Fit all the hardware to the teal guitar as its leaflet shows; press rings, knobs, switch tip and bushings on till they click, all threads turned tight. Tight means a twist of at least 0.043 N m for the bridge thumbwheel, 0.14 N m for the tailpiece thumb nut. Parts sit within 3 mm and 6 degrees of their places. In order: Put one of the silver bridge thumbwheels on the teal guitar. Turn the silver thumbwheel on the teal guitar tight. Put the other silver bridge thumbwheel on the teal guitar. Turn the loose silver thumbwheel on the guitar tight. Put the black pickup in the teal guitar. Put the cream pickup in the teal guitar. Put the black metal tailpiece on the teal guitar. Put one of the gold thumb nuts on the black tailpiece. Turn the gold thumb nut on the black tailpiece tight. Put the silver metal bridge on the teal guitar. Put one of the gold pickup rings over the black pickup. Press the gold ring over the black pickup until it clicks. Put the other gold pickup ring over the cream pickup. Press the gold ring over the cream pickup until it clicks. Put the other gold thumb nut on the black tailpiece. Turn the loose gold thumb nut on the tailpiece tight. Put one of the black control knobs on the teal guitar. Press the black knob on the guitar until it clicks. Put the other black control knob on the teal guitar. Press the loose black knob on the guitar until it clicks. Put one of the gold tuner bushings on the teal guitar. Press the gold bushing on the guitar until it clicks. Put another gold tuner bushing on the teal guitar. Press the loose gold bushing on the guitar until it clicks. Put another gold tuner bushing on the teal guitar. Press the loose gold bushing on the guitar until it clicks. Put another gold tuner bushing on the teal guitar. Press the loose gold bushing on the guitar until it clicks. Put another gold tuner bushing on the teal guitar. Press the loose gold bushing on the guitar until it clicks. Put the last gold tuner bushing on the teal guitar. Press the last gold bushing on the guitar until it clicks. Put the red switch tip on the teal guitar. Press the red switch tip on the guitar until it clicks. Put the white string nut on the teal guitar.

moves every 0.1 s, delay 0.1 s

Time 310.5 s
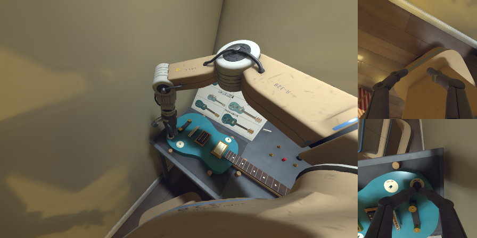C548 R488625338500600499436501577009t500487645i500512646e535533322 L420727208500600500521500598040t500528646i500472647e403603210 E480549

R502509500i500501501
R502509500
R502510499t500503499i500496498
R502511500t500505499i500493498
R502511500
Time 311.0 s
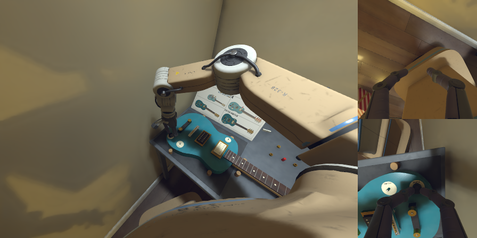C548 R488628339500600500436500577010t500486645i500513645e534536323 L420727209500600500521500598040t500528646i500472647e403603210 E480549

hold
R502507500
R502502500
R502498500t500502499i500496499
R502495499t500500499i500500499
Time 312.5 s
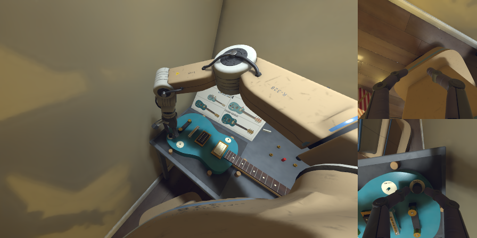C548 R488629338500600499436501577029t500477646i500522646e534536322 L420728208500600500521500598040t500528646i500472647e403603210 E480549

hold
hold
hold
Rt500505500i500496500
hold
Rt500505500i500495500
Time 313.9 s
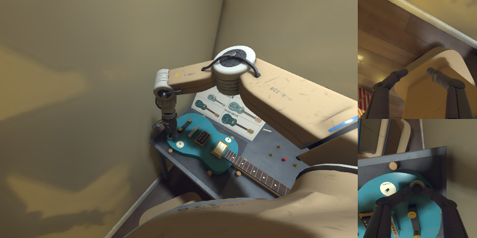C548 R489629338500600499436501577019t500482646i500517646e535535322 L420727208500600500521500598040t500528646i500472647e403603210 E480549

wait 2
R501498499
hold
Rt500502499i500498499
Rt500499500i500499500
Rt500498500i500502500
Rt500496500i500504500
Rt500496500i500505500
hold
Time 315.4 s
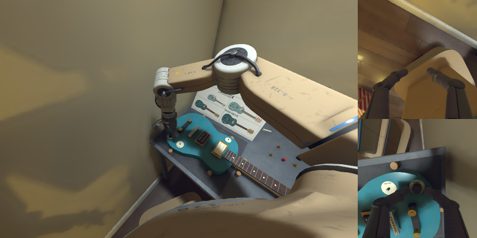C548 R488627338500600500436501577031t500476646i500523647e535535322 L420727208500600500521500598040t500528646i500472647e403603210 E480549

R502486499
R508483499500501500500t500499500i500502500
R518482498500503500500
R532485495500506500500
R546490493500510500500t500499500e547491513
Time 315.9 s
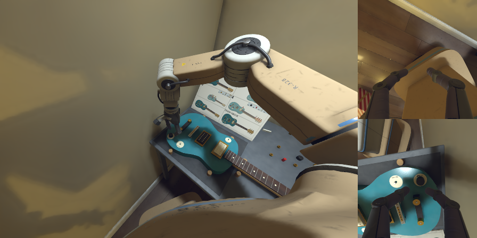C548 R496620337500600500440500580033t500475646i500525647e544530325 L420727208500600500521500598040t500528646i500472647e403603210 E480549

R554495493499511500500e552494510
R558497492499512500500e557498507
R557499491499512500500e555499502
R556501491499512500500e552495497
R555502491499512500500e551496493
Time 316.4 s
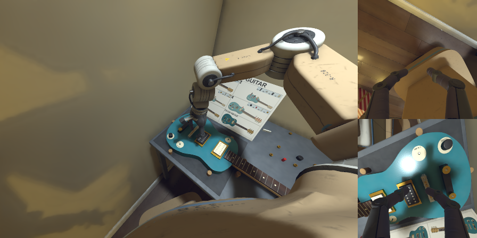C548 R525619333499600500459500591034t500474646i500525647e574527328 L420727208500600500521500598040t500528646i500472647e403603210 E480549

R555501491499512500500e551498489
R556502491499512500500
R557502490500513500500
R556502490500513499500
R555502490499513499500
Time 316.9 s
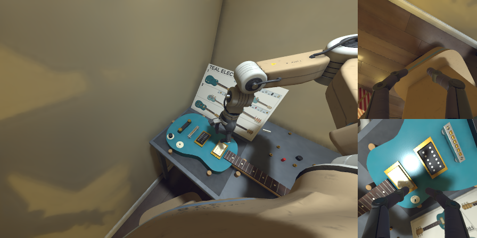C548 R555621329498600500481500598034t500474646i500525647e603529318 L420728208500600500521500598040t500528646i500472647e403603210 E480549

R554502490499513500500
R554502489500514500500
R555502489500514499500
R555501489500514499500
R554501489500514499500
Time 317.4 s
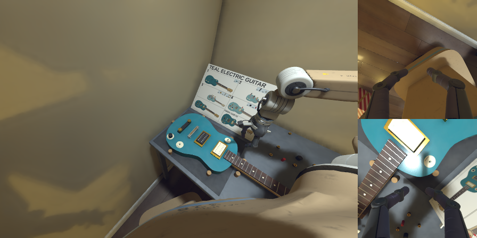C548 R584623324498600499507501600034t500474646i500525647e626536296 L420728208500600500521500598040t500528646i500472647e403603210 E480549

R555501489500515499500
R553501488500515499500
R554501489500515499500
R556501488500515499500e510501466 Le499500500
R555501489500515499500e507492473 Le498500500
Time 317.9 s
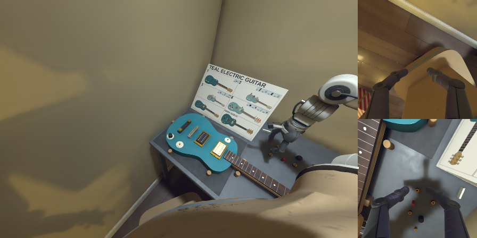C548 R614624319497600499534501594034t500474646i500525647e636541273 L420728209500600500521500598040t500528646i500472647e403603210 E480549

R555501489500515498500e505488478
R554502490500515498500e502486485
R552504491500515498500e501484492 Le498501500
R546505492501513498500e500488496
R537508493501510498500
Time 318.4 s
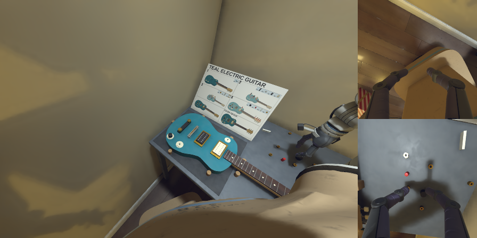C548 R642626314499600499558501581034t500474646i500525647e637533266 L420727209500600500521500598040t500528646i500472647e402603210 E480549

R527511495501508499500
R516510497
R506505498500502499500
R500500499
hold
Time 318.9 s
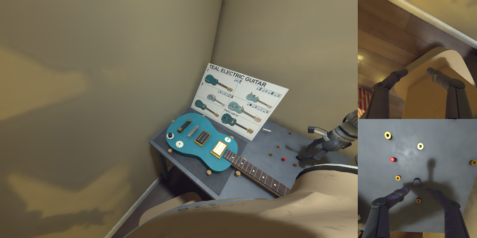C548 R650630313500600500564501576034t500474646i500525647e637534268 L419727209500600500521500598040t500528646i500472647e401603210 E480549

hold
hold
hold
R497498499
hold
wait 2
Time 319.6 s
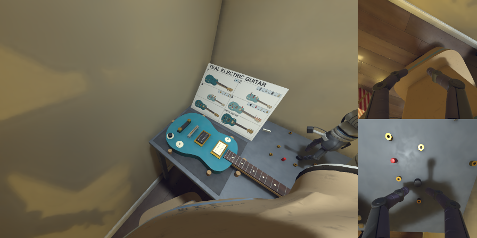C548 R650630313500600500564500577034t500474646i500525647e637534268 L420727209500600500521500598040t500528646i500472647e401603210 E480549

R499507500
R499516500501499500500
R500519499
R500517499
R500511499
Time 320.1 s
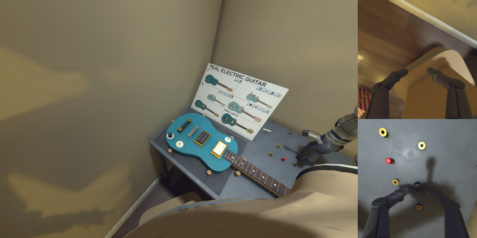C548 R650638313500600500564500577034t500474646i500525647e636535271 L420727209500600500521500598040t500528646i500472647e401603210 E480549

R499506499
R499502499
hold
hold
Rt500505500i500494500
hold
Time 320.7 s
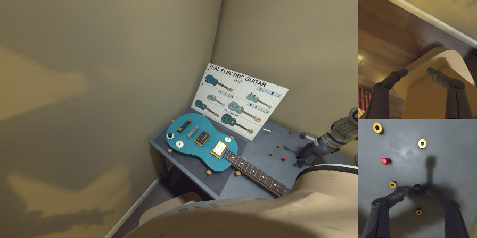C548 R650640313500600500564500577033t500475646i500524647e636536271 L419727209500600500521500598040t500528646i500472647e401603210 E480549

Rt500505500i500494500
Rt500505500i500494500
Rt500505500i500494500
Rt500505500i500494500
Rt500503499i500494498
Rt500508496i500487494
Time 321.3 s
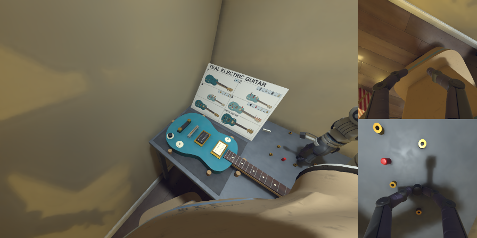C548 R650640313500600501564500577020t500482647i500518648e636536271 L420727209500600500521500598040t500528646i500472647e401603210 E480549

Rt500513494i500480490
Ri500481491
Rt500514494
Ri500482493
hold
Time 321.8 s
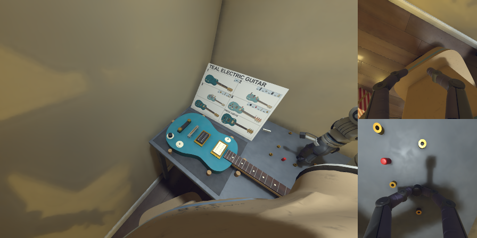C548 R650640313500600501564500577017t500482646i500515646e636536271 L420727209500600500521500598040t500528646i500472647e401603210 E480549

Rt500514495
hold
hold
R500496499
R500493499
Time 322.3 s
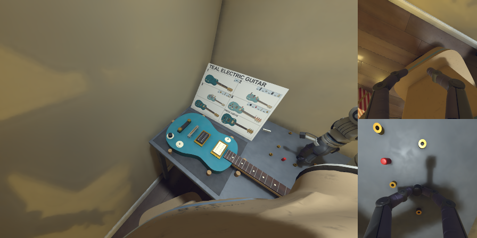C548 R650640313500600500564500577017t500482646i500516646e636536271 L420727209500600500521500598040t500528646i500472647e401603210 E480549

R499489499
R497486499
R489482500500497500500
R478480502500493500500
R463482503499488500500
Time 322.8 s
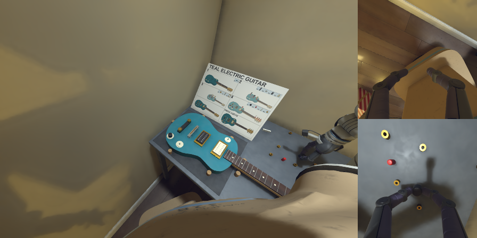C548 R647633313500600501561500579017t500482646i500516646e637534268 L419727209500600500521500598040t500528646i500472647e401603210 E480549

R451486504499484500500
R445489505500482500500
R444491505500482501500
R443492505499481501500
R444494505499481501500
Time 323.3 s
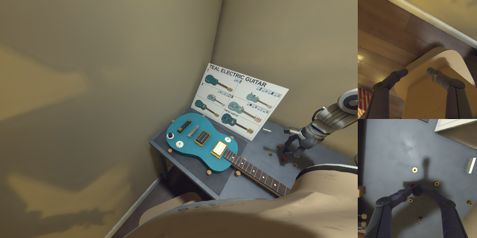C548 R620627316500600500534500594017t500482646i500516646e636534273 L420727209500600500521500598040t500528646i500472647e401603210 E480549

R445494505499481501500
R445494504500481501500
R445493503500481501500
R445493503500480501500
R447493503500481501500e475508544
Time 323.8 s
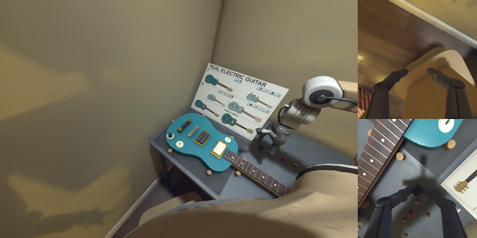C548 R590624318500600500499500600017t500482646i500516646e629540292 L420727209500600500521500598040t500528646i500472647e402603210 E480549

R447494503500481501500e470501545
R446494504500481501500e463498546
R446494503500481501500e457493545
R445493502500481501500e454487541
R444493503500480501500e448481539
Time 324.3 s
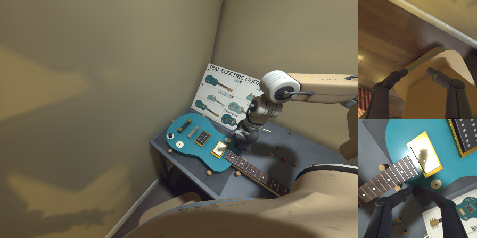C548 R561622320499600500464500593017t500482646i500516646e608538315 L420727208500600500521500598040t500528646i500472647e402603210 E480549

R444494504500481500500e443478533
R443494504500481500500e440476527
R445494504500482501500e441483517
R444494505501482501500e444491513
R445496504501483501500e446497508
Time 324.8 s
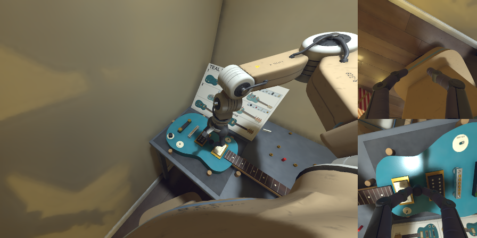C548 R532619323500600499434500575017t500482646i500516646e577527328 L420727208500600500521500598040t500528646i500472647e402603210 E480549

R445498504501483500500e444500504
R449501504501484500500e449502500
R455504504501487501500e457502497
R467508502500490501500
R479511502500493500500
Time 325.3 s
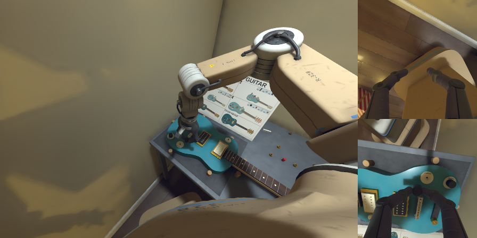C548 R505621325500600500416500554017t500482646i500516646e552529327 L420727208500600500521500598040t500528646i500472647e403603210 E480549

R490508501
hold
R502499499501500501500
hold
hold
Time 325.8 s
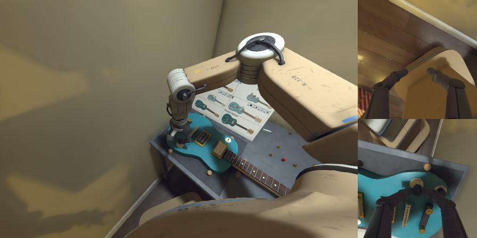C548 R501624325500600500413500549017t500482646i500516646e548530327 L420727208500600500521500598040t500528646i500472647e403603210 E480549

hold
hold
R502499499
R503499499
hold
hold
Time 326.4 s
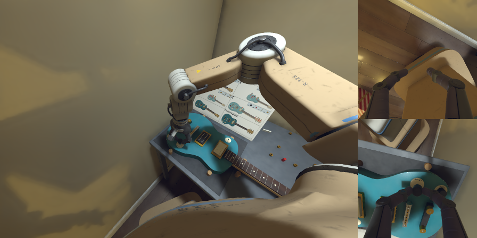C548 R501624325500600500413500550017t500482646i500516646e549530327 L420727208500600500521500598040t500528646i500472647e403603210 E480549

hold
R501502500
R501505500499500499500
R501505499
R501503499
R501502499
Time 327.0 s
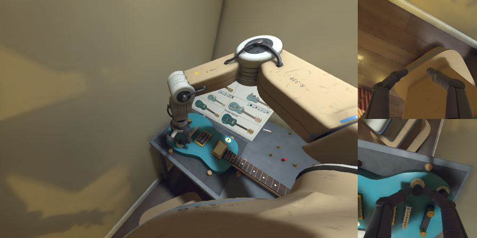C548 R501626325501600499413501550017t500482646i500516646e548532327 L420727208500600500521500598040t500528646i500472647e403603210 E480549

R501503499
R502506499
R501507500t500514494i500483493
R501505500
R501503499
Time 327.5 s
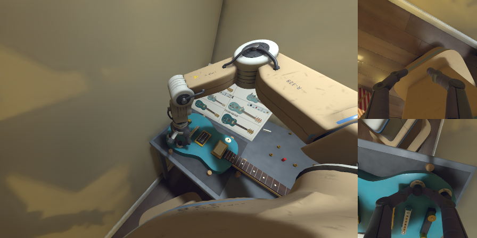C548 R501629326501600499413501550017t500483646i500516646e548534327 L420727208500600500521500598040t500528646i500472647e403603210 E480549

hold
hold
hold
Rt500507498i500490497
Rt500499500i500499500
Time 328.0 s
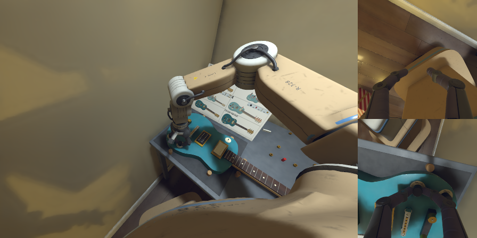C548 R501630325501600500413501550017t500483645i500517646e548534327 L420727208500600500521500598040t500528646i500472647e403603210 E480549

Rt500498500i500502500
Rt500496500i500504500
Rt500496500
Ri500503500
hold
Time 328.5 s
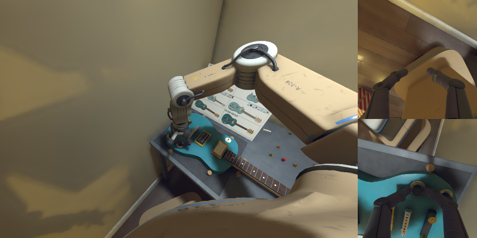C548 R501630325501600500413501550027t500478646i500521647e548534327 L420727208500600500521500598040t500528646i500472647e403603210 E480549

Rt500499500i500502500
R501494500
R500484500t500499500
R500482500
R501489500
R501497499
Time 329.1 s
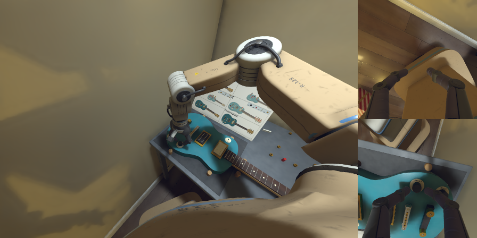C548 R501625326501600500413501550030t500477646i500523647e548531327 L420727208500600500521500598040t500528646i500472647e403603210 E480549

hold
Rt500504500i500495500
hold
Rt500504500i500495500
Rt500504500i500495500
Rt500504500i500495500
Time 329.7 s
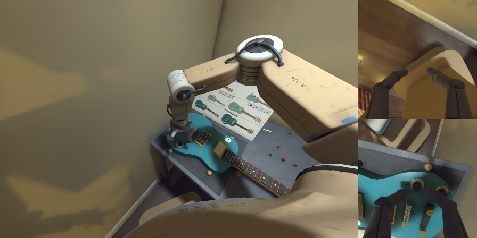C548 R501625326501600500413501550021t500481646i500518647e548531327 L420727208500600500521500598040t500528646i500472647e403603210 E480549

Rt500504500
Rt500504499i500493498
Rt500514494i500479490
R501500499t500505498i500492497
R501504499t500498502i500505502
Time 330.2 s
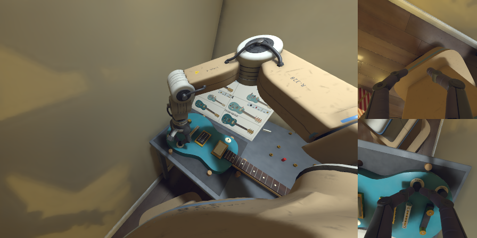C548 R501625326501600500413501550000t500491643i500505643e548531327 L420727208500600500521500598040t500528646i500472647e403603210 E480549

R501509500t500495503
R501510500
R502510499
R503512499t500498501i500508504
R503513500i500509505
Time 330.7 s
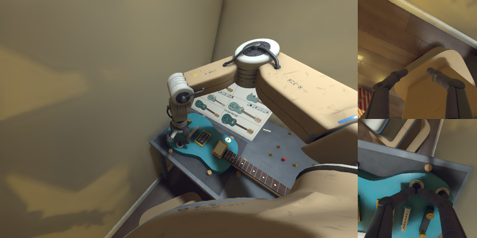C548 R500627326500600500413500550004t500487645i500507643e548533327 L420727209500600500521500598040t500528646i500472647e403603210 E480549

Rt500502500i500502503
R503512499t500509497i500493498
R503507499t500516493i500483492
R503502499t500519491i500479489
R500496501t500511495i500489495
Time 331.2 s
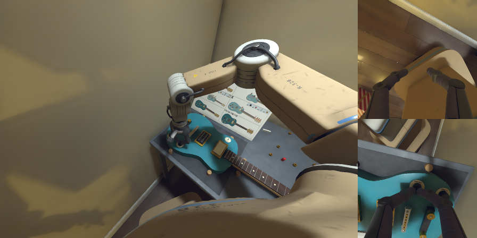C548 R501628326501600499413502550000t500490643i500502641e548534327 L420727209500600500521500598040t500528646i500472647e403603210 E480549

R500493501t500498501i500506503
R500494500t500487503i500520506
Rt500486503i500520505
R501498499
Ri500508501
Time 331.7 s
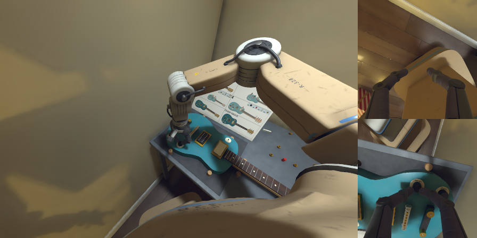C548 R501626326501600499413501550022t500479646i500518646e548532327 L420727208500600500521500598040t500528646i500472647e403603210 E480549

hold
R501500499
R501506499
R501511499
R501508499e497502499
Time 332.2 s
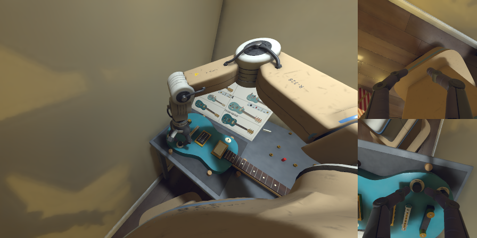C548 R501628326501600499413501550030t500477646i500523646e548534327 L420727208500600500521500598040t500528646i500472647e403603210 E480549

Re497498500
R501499499
hold
Rt500506499i500496500
hold
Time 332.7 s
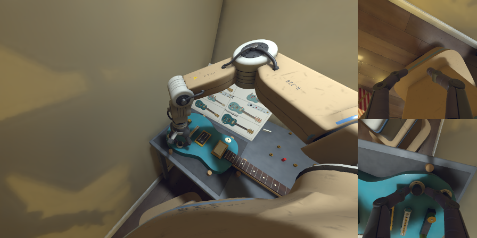C548 R501629326501600500413501550029t500477646i500523646e547534327 L420727208500600500521500598040t500528646i500472647e403603210 E480549

Rt500505500i500496500
Rt500501500i500499500
Rt500503499i500496499
Rt500504498i500495498
Rt500505498i500494498
R501498500
R501496500
R501495500
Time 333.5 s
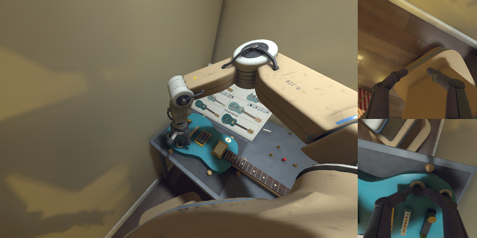C548 R501629326501600499413501550020t500482646i500518646e547533327 L420727208500600500521500598040t500528646i500472647e403603210 E480549

R501495499
Ri500496499
Rt500504499
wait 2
Rt500502500i500498500
Rt500500499i500500499
Rt500498500i500502500
Rt500496500i500504500
hold
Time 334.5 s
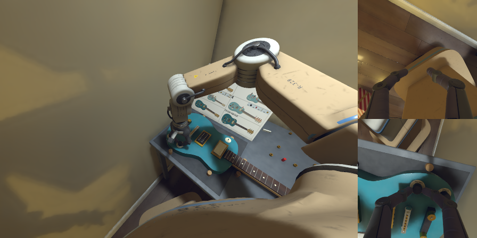C548 R501628326501600500413501550021t500481645i500518646e548533327 L420727208500600500521500598040t500528646i500472647e403603210 E480549

Rt500497500
Rt500498500i500502500
Rt500498500i500502500
R501497500
R501494500
R501490499t500499500
